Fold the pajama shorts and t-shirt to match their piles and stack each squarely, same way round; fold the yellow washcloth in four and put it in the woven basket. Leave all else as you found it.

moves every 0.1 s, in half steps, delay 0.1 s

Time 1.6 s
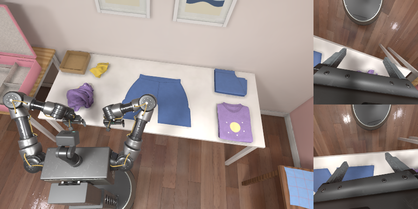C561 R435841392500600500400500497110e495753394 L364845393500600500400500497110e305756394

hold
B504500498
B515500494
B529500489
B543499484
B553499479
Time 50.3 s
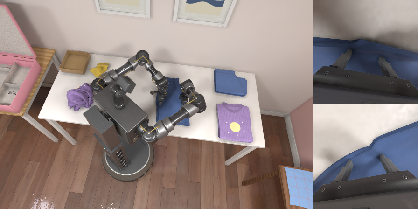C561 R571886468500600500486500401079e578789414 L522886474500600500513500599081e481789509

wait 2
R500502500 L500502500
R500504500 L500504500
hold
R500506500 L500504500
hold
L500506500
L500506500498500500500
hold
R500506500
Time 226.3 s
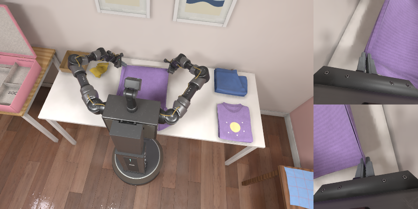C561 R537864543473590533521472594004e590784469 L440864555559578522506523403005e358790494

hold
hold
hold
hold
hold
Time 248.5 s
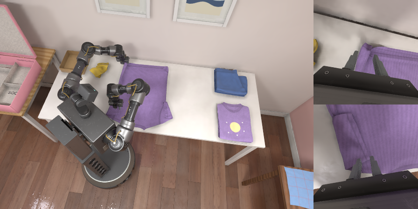C561 R430874445500600500599500488026e481774432 L436874570507591540599498487031e377788524

R489528495 L503524490
R487532493500500502500 L503526488
R487532495 L503528488
R489532495 L503530490
R494530497 L501530492
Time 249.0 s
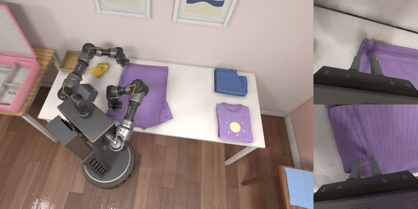C561 R427882444500600500599500488026e479781435 L436881567507591540599498487027e378792525

R496526498 L500524496
R498520500 L500518498
R500512500
hold
L500500500
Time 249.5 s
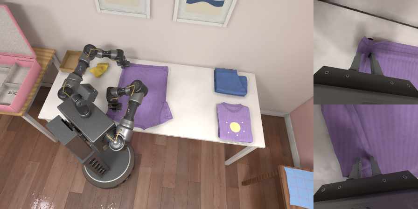C561 R427886444500600500599500488026e478784437 L436885567507591540599498487027e379795525

hold
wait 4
R500500500500502500490 L500500500500498500490
R500500500500502500490 L500500500500498500490
R500500498500500500490 L500500498500500500490
R500500498500500500490 L500498500500500500492
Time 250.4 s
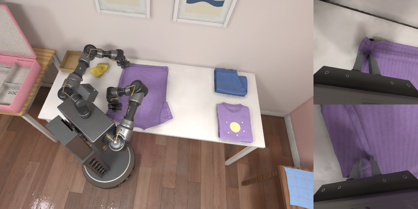C561 R427886444500600500599500487019e479784437 L436885567507591540599498488017e379795525

R500500500500500500492 L500498500500500500493
hold
R500500500500500500495 L500500500500500500495
L500500500
hold
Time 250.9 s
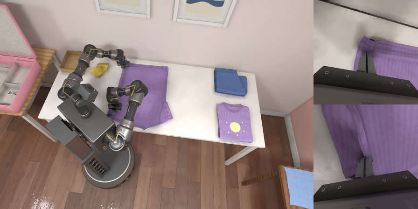C561 R427886444500600500599500487002e479784437 L436885567507591540599498487002e379795525

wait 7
R504492500 L504494500
R508482499 L506488499
R512468501 L510480499
R516462500500498500500 L510474499
R520458500 L512472499
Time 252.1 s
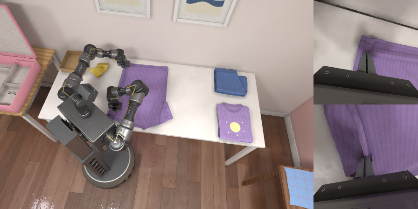C561 R428883444500600500599500487002e480782435 L437883567507591540599498487002e379794524

R520460500 L512474497
R530468500 L518482498
R538482501 L524488497
R547488503 L528492497500502500500
R549490502e534486478 L528494497
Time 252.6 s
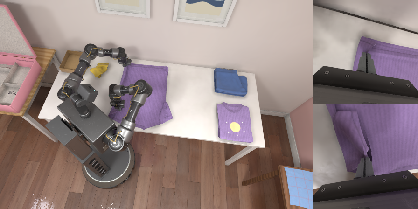C561 R434874444500600500599500488002e487775431 L441878566507591540599498487002e383791523

R546488501 L528494497
R546488501 L526492497
R546490501 L526492497
R546490501 L526494497
R544492501 L528496497
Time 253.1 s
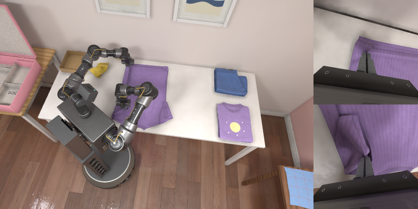C561 R446872444500600500599500488002e496772424 L448876565507591540599498487002e389791521

R545496503500500502500 L526498497502500498500
R545502503501500506500 L526500499
R545508503501500510500 L524504497502500498500
R543512503503500510500 L524506497502500498500
R543512503503500512500 L524508497502500496500
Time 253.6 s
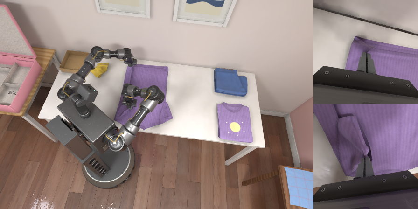C561 R457871445496600500599504488002e507773417 L454876565508591541599497487002e395792518

R542510501501500512500 L524506499502500496500
R542510501501500512500 L524506497
R542512501501500510500 L526506497502502498500
R543512503501500510500 L524508497504502498500
R540518501501502512500 L520512498
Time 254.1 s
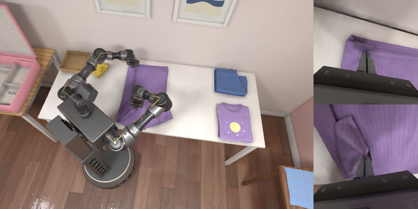C561 R468874445486599502598514488002e519778408 L460878564511590541599495486002e399795516

R534524502501502512500e532524468 L518516498502500498500
R532530502501500510500 L518518498
R530530502501500510500 L516518498
R526526501503500508500 L514518498
R520518500503500506500 L510512499
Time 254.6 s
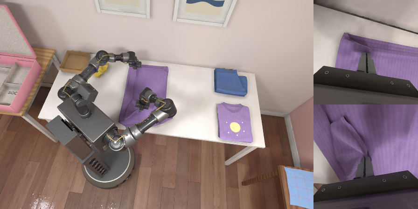C561 R477880446477597503597523488002e527785400 L465882564512590543599494486002e403798514

R510510499
hold
L500500500
L500500500
hold
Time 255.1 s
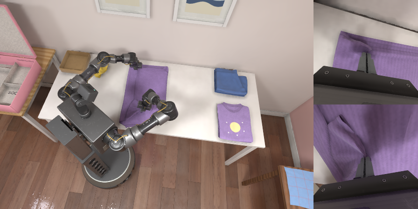C561 R479883446475597504596526488002e529788398 L466883564512590543599494486002e405800513

hold
R504498500500500502500
R508498501498500504500 L502498500498500500500
R516496500499500506500 L506498499
R520496500501500506500 L510500499
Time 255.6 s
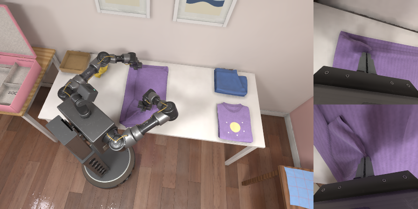C561 R480883446474596504596527488002e530788397 L466883564512590542599494486002e405800513

R522496499501500506500 L508500499
R522498499501500506500 L508498499
R518504500501500506500 L506502501
R516510500501500506500 L506508501
R512512501501500506500 L506510501
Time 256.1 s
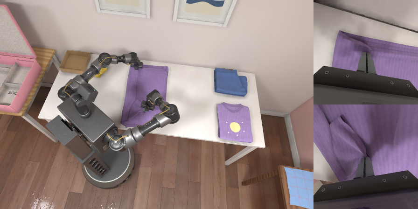C561 R485882446469595504594532488002e532789393 L468883564512590542599494486002e408801511

R508510501 L506508501
R504506502500500502500
hold
hold
hold
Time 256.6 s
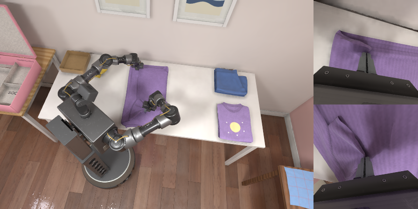C561 R487884446466594504593534489002e533791392 L470885564512590542599494486002e409802510

hold
R500500498500500500518 L500498500500500500518
R500498498
R500496500 L500496500
R500496500 L500496500
hold
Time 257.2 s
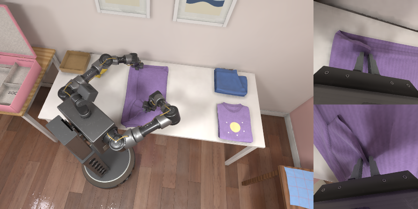C561 R487884446466594504593534489020e533791391 L470885564512590542599494486020e409802510

L498498500500498502500
hold
hold
hold
hold
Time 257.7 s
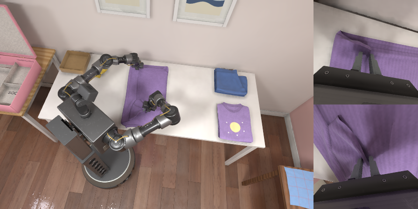C561 R487884446466594504593534489020e533791391 L469884564510590542599495487020e410802510

hold
R508484501500502498500 L502484496
R516468500500502496500 L503466492500502498500
R524450501497506492500 L496446482498506498500
R528442501497510488500 L482440470496512502500e462440519
R530440502494514485500 L469440457493518505500e452432522
R530444500494518485500 L460444448489522507500
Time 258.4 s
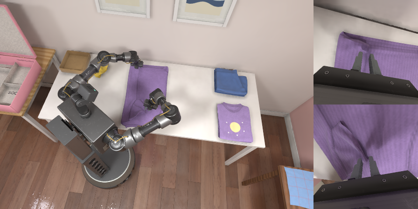C561 R493874446472596504594528483020e532781389 L468874559512591540598495481020e403791513

R530448500494520485500 L455448443487524508500
R530448500494520485500 L455448443487524510500
R530448500492520485500e478448503 L455448443487524510500
R530448500494520485500 L455448443487524510500
R530450500496520484500 L453450441489524507500
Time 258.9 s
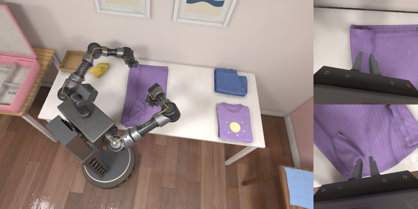C561 R499862446484599503593516468020e529772389 L458862547513594530593498464020e391780517

R530450498498522486500 L453452441489522507500
R532454498501522488500 L451452441491520507500e451446496
R532456500505522487500 L449454442491518507500e454440489
R532456498507522487500 L449456442491518507500e451448492
R530454498507522487500 L449456442491518505500e451460494
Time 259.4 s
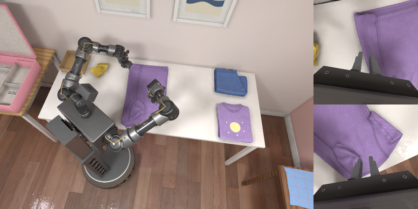C561 R507850446496600504587506451020e526763386 L446850533512597520585500448020e379767517

R532456498507522487500 L447456444491518505500e451460492
R530460500507520489500 L449458446491516505500e454452483
R526464499505516491500 L458464453493514505500e464458482
R518474498503512494500 L469474463495510505500
R510486499 L484486480
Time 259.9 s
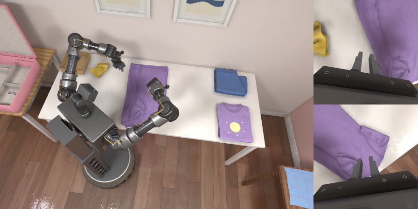C561 R515840446507599510577501436020e525757381 L434840520511599512577499436020e367757514

R504496502502504498500
hold
hold
hold
B500500498
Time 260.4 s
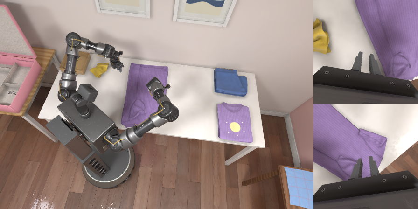C561 R516838446509599511575500433020e524756380 L432838517510599511576500434020e365755514

B500500491
B500500479
R502500498 L502500500500502500500 B500500468
R504500496 B500500458
B500500449
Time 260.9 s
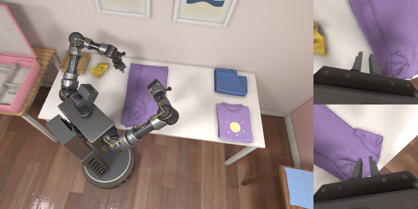C561 R519838440510599510571500430020e524756373 L439838515511599510572499430020e372755515

L502500498 B500500441
R500500498 B500500434
R502500498 L502498498 B500500428
B500500422
L502498496 B500500420
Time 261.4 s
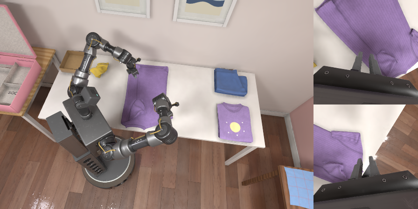C561 R530838409511599508554500416020e520756343 L468838500513599507554499416020e403755515

B500500418
R498498498 B500500418
B500500419
B500500422
B500500426
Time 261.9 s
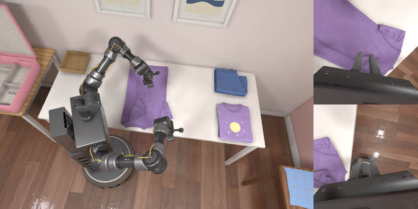C561 R532838366513599504527500404020e504756306 L501838471514599503527500404020e443755505

B500500432
L498500502 B500500438
R500500502 B500500447
R500500504 B500500456
B500500467
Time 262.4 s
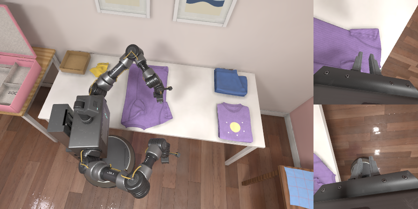C561 R525838332514599501502501400020e483756281 L520838442514599500503500400020e472755488

L498500504 B500500476
B500500487
R500498504 L498500504 B501500499
B505500512
B510500526
